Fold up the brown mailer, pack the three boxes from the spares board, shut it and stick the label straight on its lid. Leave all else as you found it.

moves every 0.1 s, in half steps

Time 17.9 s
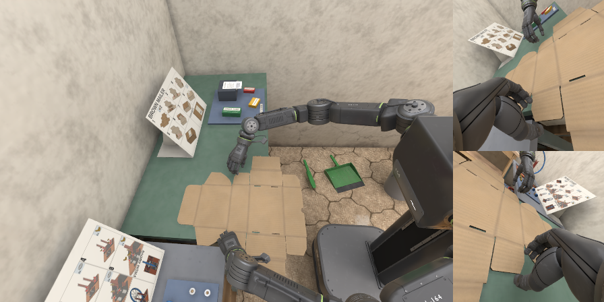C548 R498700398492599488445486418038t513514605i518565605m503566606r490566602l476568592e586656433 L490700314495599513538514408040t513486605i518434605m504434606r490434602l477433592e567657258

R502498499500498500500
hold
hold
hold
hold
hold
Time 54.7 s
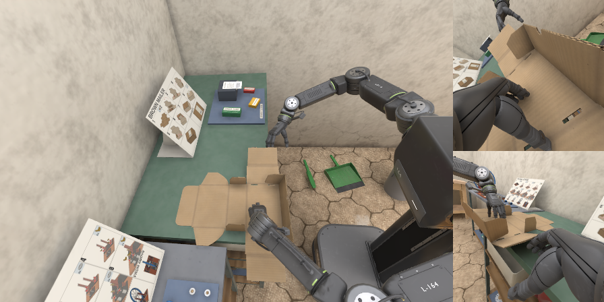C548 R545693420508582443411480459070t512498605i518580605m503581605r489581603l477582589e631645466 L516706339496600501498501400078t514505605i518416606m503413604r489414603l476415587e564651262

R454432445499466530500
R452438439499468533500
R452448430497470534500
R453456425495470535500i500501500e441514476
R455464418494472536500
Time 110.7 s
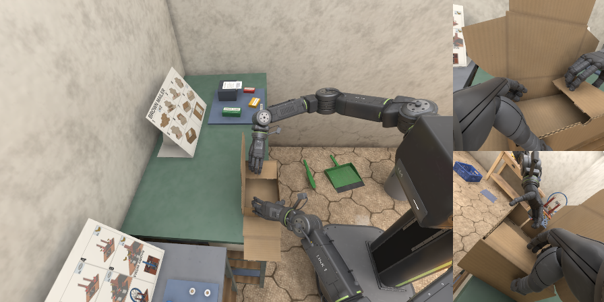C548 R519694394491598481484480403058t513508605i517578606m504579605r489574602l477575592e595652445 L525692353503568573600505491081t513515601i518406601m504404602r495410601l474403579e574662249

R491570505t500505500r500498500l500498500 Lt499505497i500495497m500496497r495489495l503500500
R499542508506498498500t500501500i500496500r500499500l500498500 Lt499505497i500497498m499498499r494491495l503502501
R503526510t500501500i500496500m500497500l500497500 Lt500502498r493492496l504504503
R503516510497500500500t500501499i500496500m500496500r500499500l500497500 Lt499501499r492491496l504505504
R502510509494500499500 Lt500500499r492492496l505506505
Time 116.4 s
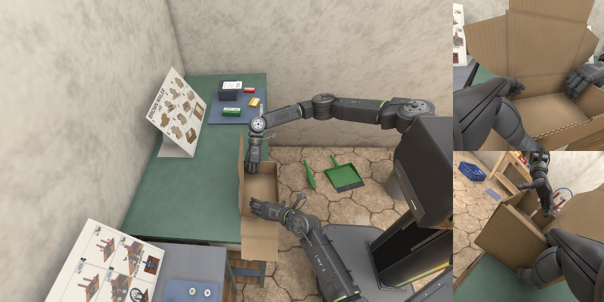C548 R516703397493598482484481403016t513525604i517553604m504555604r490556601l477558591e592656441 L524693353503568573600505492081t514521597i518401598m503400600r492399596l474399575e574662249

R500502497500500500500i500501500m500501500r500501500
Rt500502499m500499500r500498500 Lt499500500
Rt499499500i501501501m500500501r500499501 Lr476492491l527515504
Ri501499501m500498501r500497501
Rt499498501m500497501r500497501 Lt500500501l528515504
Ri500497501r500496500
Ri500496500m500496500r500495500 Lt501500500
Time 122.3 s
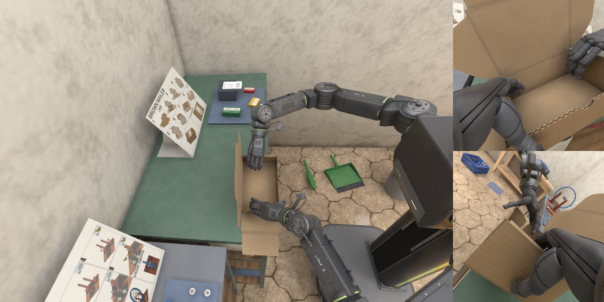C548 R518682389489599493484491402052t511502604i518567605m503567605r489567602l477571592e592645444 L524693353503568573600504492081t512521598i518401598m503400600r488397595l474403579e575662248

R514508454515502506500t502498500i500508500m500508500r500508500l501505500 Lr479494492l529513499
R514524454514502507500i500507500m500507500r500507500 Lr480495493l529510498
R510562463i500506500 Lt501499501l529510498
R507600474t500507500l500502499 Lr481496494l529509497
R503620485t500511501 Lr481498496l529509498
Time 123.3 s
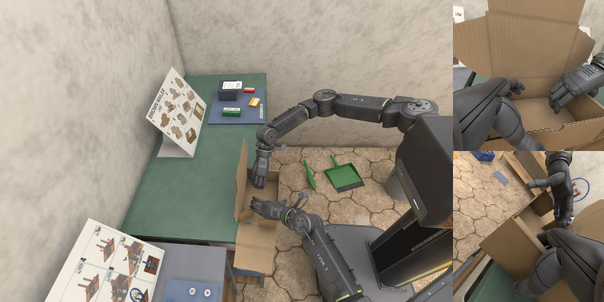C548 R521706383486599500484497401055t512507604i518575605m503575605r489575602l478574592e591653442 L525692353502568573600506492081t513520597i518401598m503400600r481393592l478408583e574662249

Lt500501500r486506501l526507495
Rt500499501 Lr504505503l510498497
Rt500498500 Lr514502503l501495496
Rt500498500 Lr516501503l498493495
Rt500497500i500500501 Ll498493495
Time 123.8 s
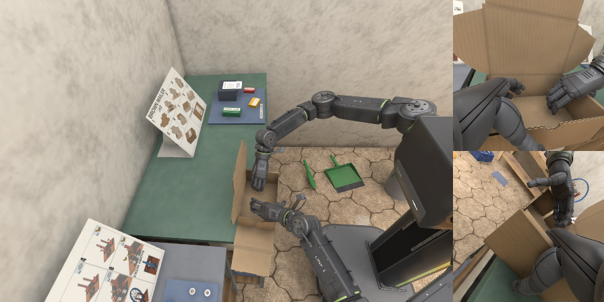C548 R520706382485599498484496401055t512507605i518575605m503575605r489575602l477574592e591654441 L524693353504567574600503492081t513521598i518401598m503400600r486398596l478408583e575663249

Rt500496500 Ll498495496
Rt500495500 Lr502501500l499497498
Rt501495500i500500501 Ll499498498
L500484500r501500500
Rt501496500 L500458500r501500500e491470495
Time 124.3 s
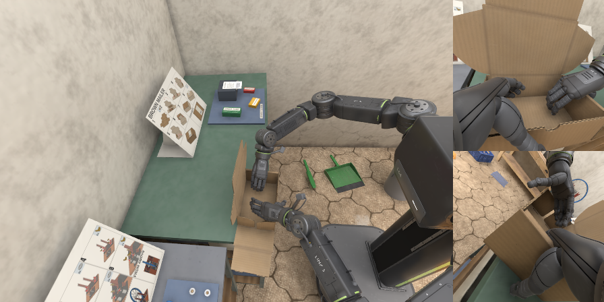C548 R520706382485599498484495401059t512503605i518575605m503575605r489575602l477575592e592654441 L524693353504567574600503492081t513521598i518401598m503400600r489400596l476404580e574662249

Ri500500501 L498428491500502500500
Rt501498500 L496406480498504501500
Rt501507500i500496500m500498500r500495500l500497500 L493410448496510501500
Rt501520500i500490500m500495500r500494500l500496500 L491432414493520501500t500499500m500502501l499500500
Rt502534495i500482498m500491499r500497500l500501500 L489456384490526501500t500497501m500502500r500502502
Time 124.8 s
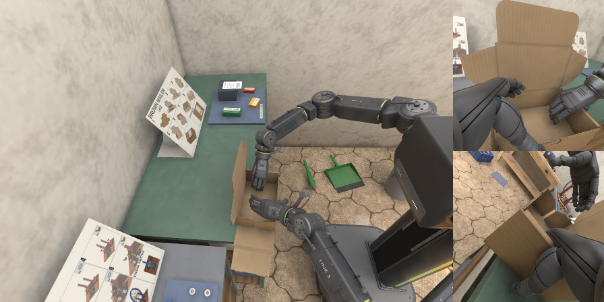C548 R520706382485599498484496401055t512506605i518575605m503572605r489571602l478570593e592654441 L523678345508569572599504486081t513520598i518401598m503401600r490400596l476406581e574651243

Rt503537494i500480499m500491499r500497500l499503499 L486470365490528501500t500488504i499505502m500504501
Rt502519497i500485500m500497500l499500499 L484474359491530502500t500498501i500502501m500502501l500499499
Ri500482499m500495500r500493500l499492499 L482476356491530502500t500492503i500504502m500502501r500503502l500501501
Rt501507498i500484499m500497500r500492500l499491499 L484486357491528502500t500484504i500507503m500505501r500503502
Rt501503499i500486500m500498500 L489500356493526504500t500500501i500502502m500503502r500503502
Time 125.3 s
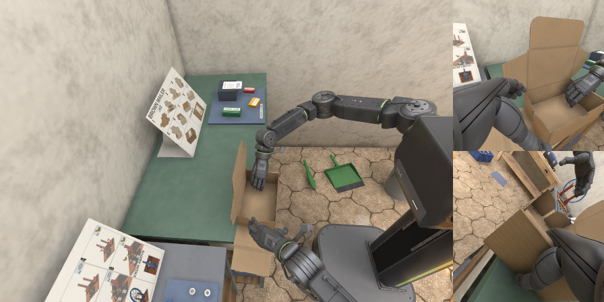C548 R520706382485599498483495401039t512517604i518574605m503563605r489563602l477563592e592654441 L521674318519574565595503468081t513506603i518407601m503406601r490404599l476408583e584641229

Rt501501499i500488500m500501500 L493516357492522506500t500504500m500503503r500503501l500501501
Rt501500500i500489500m500502500 L495530360494518508500t500508499i500500501r500503501l500502501
Rt501499500i500490500 L497540362494514508500t500499500m500501500r500503501l500502502
Rt501498500i500491500m500502500 L498546364492514506500t500483504i500510504m500505501e545506473
L500560375492512506500t500499500i500502501m500501500
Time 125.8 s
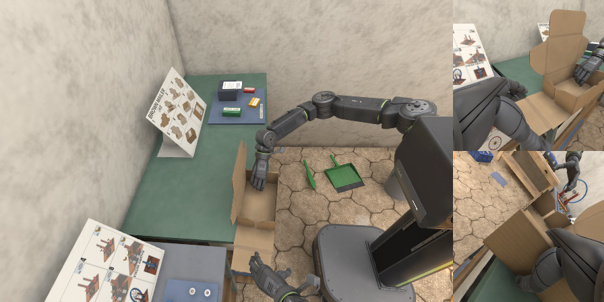C548 R520706382485599497484495401043t512514604i518573605m503565605r489562602l477562592e592654441 L520680292523577559590506458081t513505604i518411604m503409604r490408601l476410584e595644221

R501520504t501498501 L501578389494512508500t500493502i500503501m500502501r500502501l500501501
Rt501498501i500492501 L503600414494510508500t500484502i500509502m500506502l500502501
L505618434494510508500t500504499i500500501m500501501
Rt501497500 L504606458i500498500
L504572476l500501501
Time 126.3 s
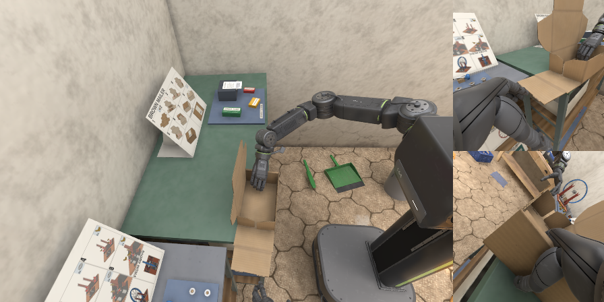C548 R520706382485599497484495401044t512513604i517573605m503566605r489562602l477562592e592654441 L520698277523580555587509452081t513506604i518412605m503411605r490410602l476412585e598649220

Ri500493500 Ll500499500
hold
hold
L500502503
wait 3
L500500503
hold
hold
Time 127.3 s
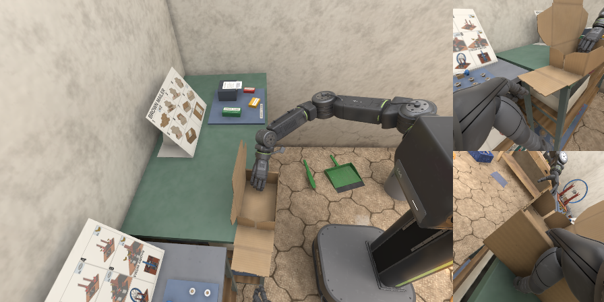C548 R520706382485599497484495401045t512512604i517573605m503566605r489562602l477562592e592654441 L520701276523581555587508451081t513510603i518412605m503411605r490410602l476411585e598650221

hold
hold
hold
hold
hold
Ll500501500
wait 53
L498512507t500498501i500501500m500502500r500503500l500500501
L496524511t500496501i500503500m500503500r500504500l500503502
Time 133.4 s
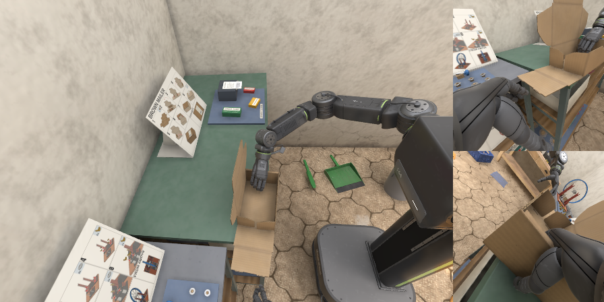C548 R520706382485599497484495401045t512512604i517573605m503566605r489562602l477562592e592654441 L520702276523581555587508451081t513510603i518413605m503411605r490410602l476412585e598650221

L497534515t500493502i500501500m500501500r500505500
L496538517t500484503i500503501m500503501r500505500l501504503
L497540518t500497500i500500499m500505500r500504500l500501501
L496540524i500500499
L502530540i500499499l500502501e486510512
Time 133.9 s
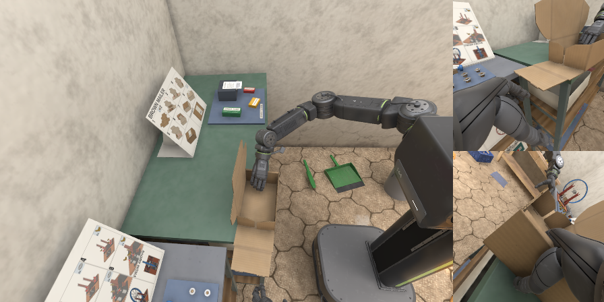C548 R520706382485599497484495401045t512512604i517573605m503566605r489562602l477562592e592654441 L520708279523580555587508451069t513499605i517419607m503416605r490417602l476416588e596654223

L507516552e488502507
L508492550i500497498
L505468540498502501500i500496498
L497442528501512507500i500495498
L491424523503522513500i501495498
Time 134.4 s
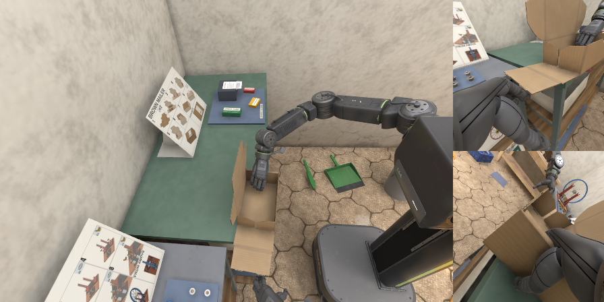C548 R520706382485599497484495401045t512512604i517573605m503566605r489562602l477562592e592654441 L521707287523581554586509450072t513503604i517421607m503418605r490417602l476418589e595653224

L485412526503530519500i501494497
L483410533505534522500i501493496
L482412544505536525500
L482420554507536528500i501494495
L483428567510536531500i501497496e462500529
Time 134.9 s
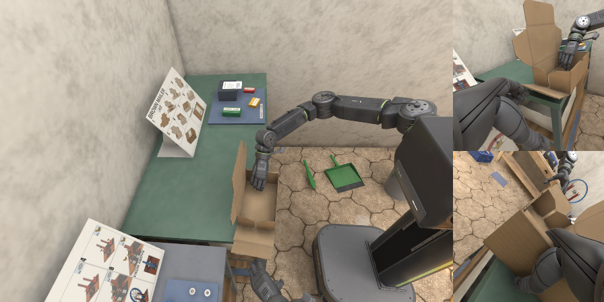C548 R520706382485599497484495401045t512512604i517573605m503566605r489562602l477562592e592654441 L518692292523582552574520436074t513503604i518416604m503418605r490417602l476418589e590651226

L483436574511536532500i501499498e460502533
L483444582513534534500i501500500e457506539
L482454588514532535500i500501501
L482464593515528534500i500502502
L483474595517526533500i499501502
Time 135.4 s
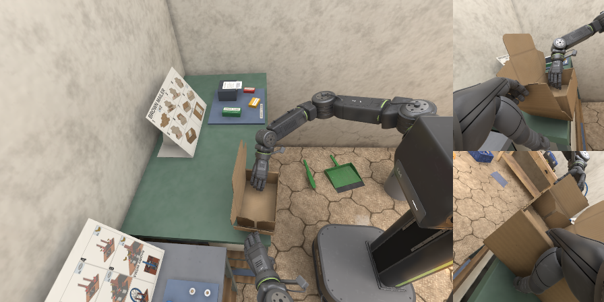C548 R520706382485599497484495401045t512512604i517573605m503566605r489562602l477562592e592654441 L514680308516582554549541423074t513503604i518417603m503418605r490417602l476418589e583653233

L484482597516524531500i500500502
L488492598516522531500
L494504599516520531500i500500501e467532557
L500516597514520532500
L501532588511518532500
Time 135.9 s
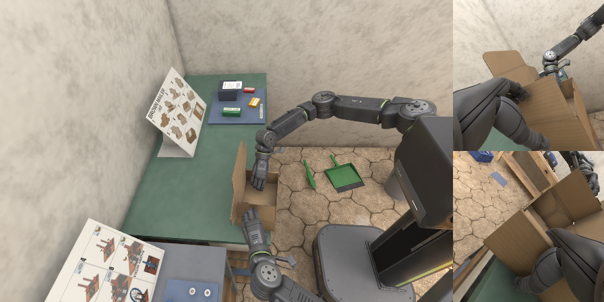C548 R520706382485599497484495401045t512512604i517573605m503566605r489562602l477562592e592654441 L512679326508579561527557422073t513503604i518418605m503418605r490417602l476418589e576659244

L497542578508516532500t500497500i500502500m500503500r500503500l500502501
L493546560500516528500t500489501i500503500
L490544545492516522500t500478500i500509501m500506500r500505500l500504502
L487538532484516518500t502465496i499517500m500510500
L487532522482514515500t502463492i499521499m500512499r500506500l501505502
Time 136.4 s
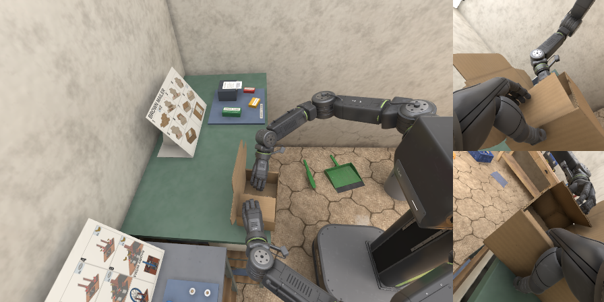C548 R520706382485599498484495401045t512512604i517573605m503566605r489562602l477562592e592654441 L511686337501579561507561421055t513491605i518425606m503424605r490422602l476421590e572664254

L491524518t500508500i500498499m500499500r500501500l501500500
L497518518492506506500t500515500i500490499m500495500
Lt501519500i501485499l500498499
Lt502512499i501491499
Lt501505499
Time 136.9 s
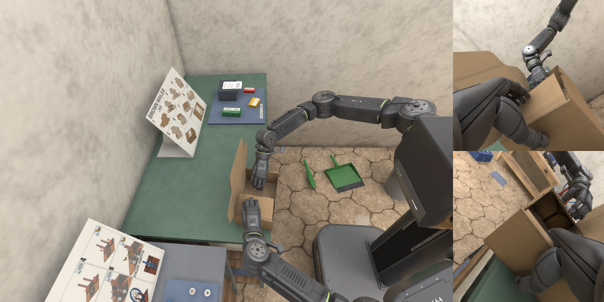C548 R520706382485599498483495402044t513513604i516572605m503566605r489562602l477562592e592654442 L510689340500583556501556417068t513502604i518421605m503423605r490423602l477423591e570663257

Lt500498500i500501500m500500501
Lt500495501i500504501
Lt500495501
Lt500498500r500501500l499500500
L496504501488502502500r500502500
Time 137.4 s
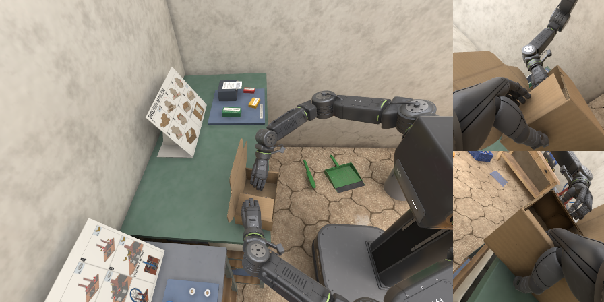C548 R520706382485599498483495402044t512513604i516572605m503566605r489562602l477562592e592654442 L510689339500583556501556417065t513500605i518423605m503423605r490423602l478424591e570663257

L493508504475506505500t500482500i499509500m500505499r500505500l499502500
L490510506460510508500t502464496i499519499m500511499r500504500
L488514507452514509500t503455489i499525497m500514498r500504500l500501500
L488512510448516510500t502465492i500517498m500508499e463438544
L486512514449516511500t502469490i500515497m500511499r500506500l500503499
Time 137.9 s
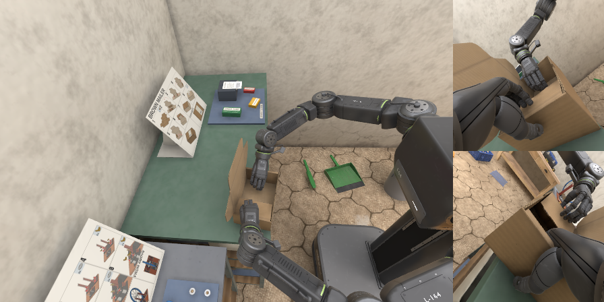C548 R520706382484599498483495402044t513512604i515571605m503566605r489562602l477562592e592654442 L508692338499593536493536407033t512484605i517441604m503435604r490429602l478430593e566657261

L489514515455514509500t503473491i500509498r500511500l499508499
L492520509467512507500t501483496i500504499m500505500l499507499
L494524505478510502500t500493499i500501500m500499500r500501500l500501501
L496530501487508500500t499500500i500499500m500497500r500494500l501495501
L494536499493506498500t499501500m500497500l501497501
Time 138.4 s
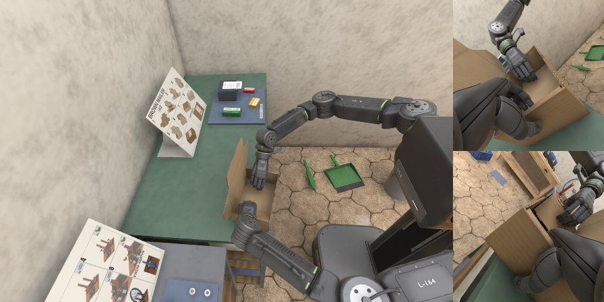C548 R520706383484599498483495402044t513512604i515572605m503566605r489562602l477562592e592654442 L507695339497599516485516402028t513482604i517443604m503439604r490435602l477434594e562651268

L496538495496504498500t499501500i500496501m500498501r499500500l500496499
L496532493499502498500m500498501r500506500l499500498
L497526490502502499500t501483496i500507499m500503500r500511500l499505498
L497522490506500498500t503467488i500518495m500509498l500509499
L495518491507500496500t505460481i500523493m500512497r500506499
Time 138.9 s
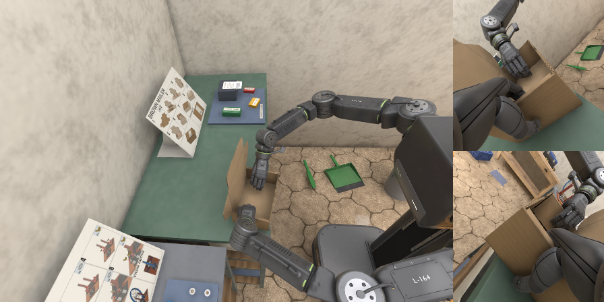C548 R520706383484599498483495402044t513513604i515572605m503566605r489562602l477562592e592654442 L506700338498599516483515403021t513475603i517443604m503440604r490440602l477437592e562653271

L496516493509500495500t504466483r500507498
L496516495t505467483i499521493m501510497r500508498l500504500
L497518497505500496500l500502500
L497518497i498521492l500503500
L497520497m500510497
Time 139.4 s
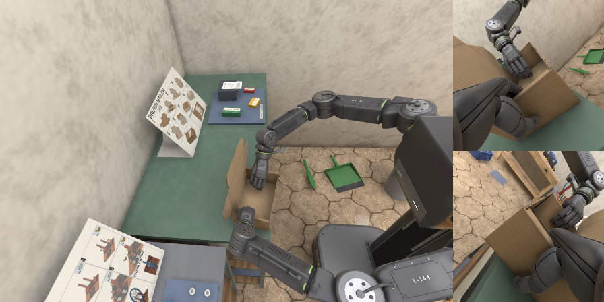C548 R520706383484599498483495402044t513513604i515572605m503566605r489562602l477562592e592654441 L506701337500598520483520404018t513472602i518443605m504441604r489440602l477440592e563654272

L497520497499498498500
L497520497497498500500t505467482i500521492r501506499
hold
hold
hold
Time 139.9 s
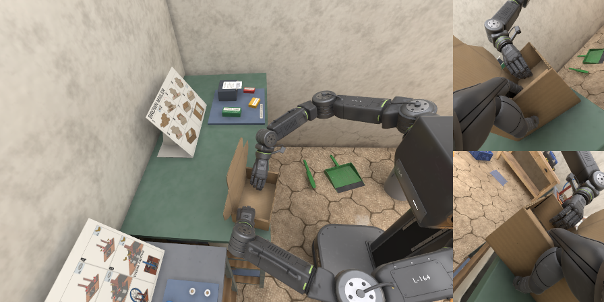C548 R520706383484599498483495402044t513513604i515572605m503566605r489562602l477562592e592654441 L505701337499598520482520404018t513472602i519443605m504441604r490440602l477439592e563654272

hold
L497520500
L496518501499500498500
L494516502499502498500
L493514504
L491514505499502498500
L491512505499502498500t504469484i498519493m500509498
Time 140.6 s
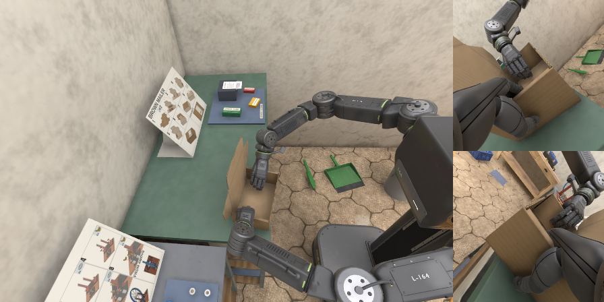C548 R520706383484599498483495402044t513512604i514572605m503566605r489562602l477562592e592654441 L505701337500598520481520404018t514472602i519443605m504441604r490440602l478440592e562654273

L491510508499502498500t503472486i498517494m500508498r500505499
L491510508497502500500t501479491i498513496m500506498r500503499
L489508509497502500500t500492498i500504499m500502499r500501500l500501500
L491510511499502498500t500499500i501500500m500499500r500499500l500499500
L492514509500502500500t500501500i501498500m500498500r500498500l500498500
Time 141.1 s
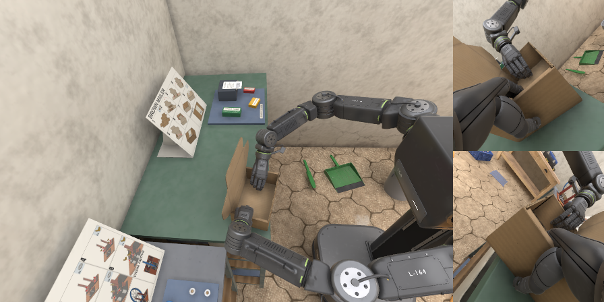C548 R520706382484599498483495402044t513512604i515571605m503566605r489562602l477562592e592654441 L504701338501598519479519404022t515476603i519443605m504441604r490440602l478440592e561653277

L495520509500502500500t498495500i499502500m499500501r499500500l499500500
Lt501477493i498510498m499504500r499503499
Lt503463483i498519494m500509498r500505499
Lt505459477i499521492m500511496r500505499l500502500
hold
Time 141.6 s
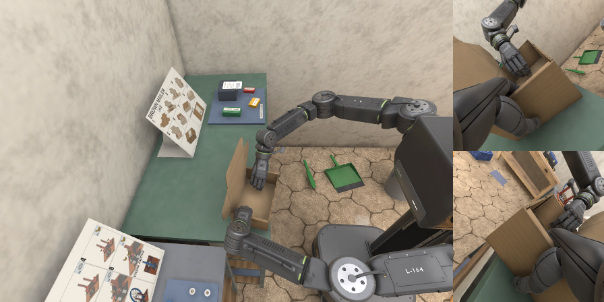C548 R520706382484599498483495402044t513512604i515571605m503566605r489562602l477562592e592654442 L503702338501598519478519404020t513475604i517443605m503441605r490440602l477440592e561654279

L499506506r500505499
Lr500505499l500503500
Li499517494m501507498
hold
Li499513495r501503500l500503499
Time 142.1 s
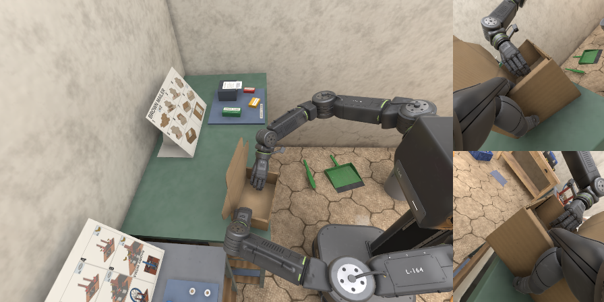C548 R520706382484599498483495402044t513512604i515571605m503566605r489562602l477562592e592654442 L503703337501598519478518404011t514472603i518449603m504447603r489445601l477443592e561654279

Lm500504499
hold
Lm500503499r500503499
Lr500504499
hold
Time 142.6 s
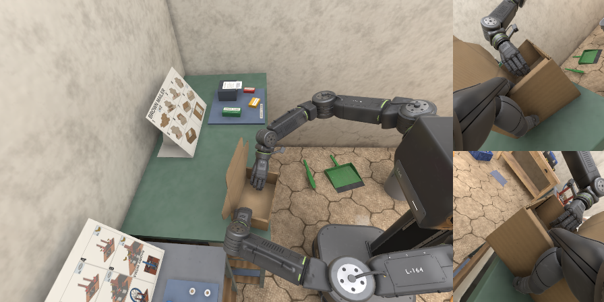C548 R520706382484599498483495402044t513512604i515571605m503566605r489562602l477562592e592654442 L503703337501598519478518404010t514471603i517450603m504447603r490446601l477444591e561654279

Lr500503500
hold
Ll499501500
Lt506465478r500504499
L501504510
hold
L499504508502502499500i500511496
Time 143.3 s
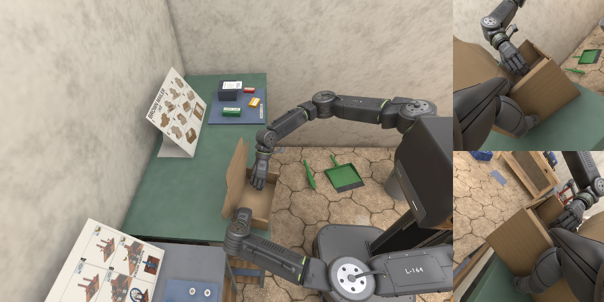C548 R520706382484599498483495402044t513512604i515571605m503566605r489562602l477562592e592654442 L503703337501598518478518404009t514471602i517450603m504448603r490447602l476444591e561654280

Lt505467481i500510497m500501500l500501500
L498504507t504468482i500509497
L498504507t502479491i500506498r500502500
L497504505t500496499i500501500m500501500r500501500l500501500
Lt500501500i499500500m500500499r500499500l500499500
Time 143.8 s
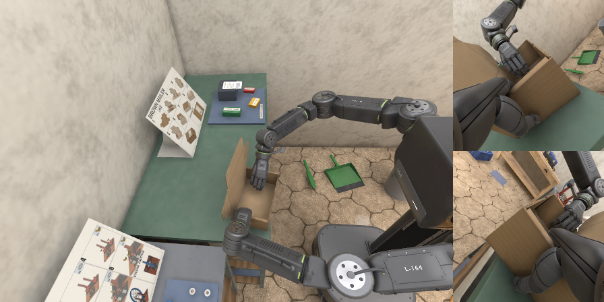C548 R520706382484599498483495402044t513512604i515571605m503566605r489562602l477562592e592654442 L503703337501598519477519405010t515471603i518450603m504447603r490447602l477445591e561654281

L495504504t499501500i500499500m500499500r500498500l500498500
Lt498489498i500500501m500498502r500501500l500500501
L497504500500502500500t501473489i500509497m500503500r500503499l500501500
Lt504461478i500517493m500508497r500505499l500502500
Lt504462477m500509496r500505498l500503499
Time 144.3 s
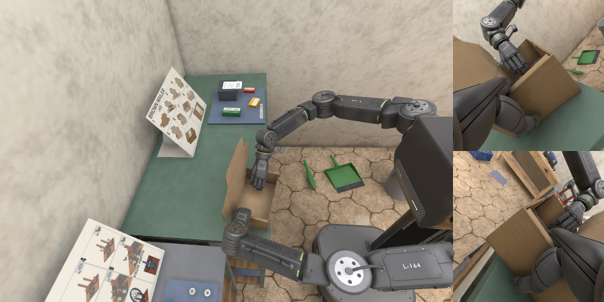C548 R520706382484599498483495402044t513512604i515571605m503566605r489562602l477562592e592654442 L502703337501598519476518405009t514471603i518450604m504448604r489447602l477444592e561653283

L500502503i499517492m500507497
Li497513494m500504499r501504499l500503500
L501500504503498497500
hold
Li499513494r500503499l501503500
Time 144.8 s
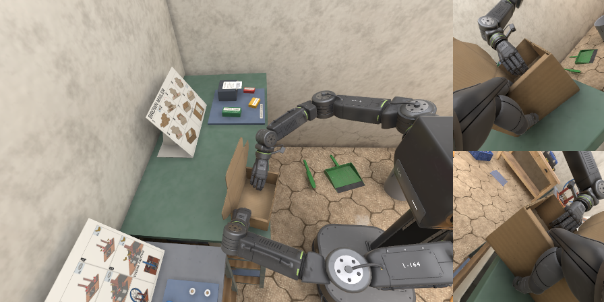C548 R520706382484599498483495402044t513512604i515571605m503566605r489562602l477562592e592654442 L502704337501599517475517405005t514469603i517453603m504451603r490450601l477445592e561653284

hold
hold
L500508503t505465478
L500514503r500504499
L500522503
L500528503
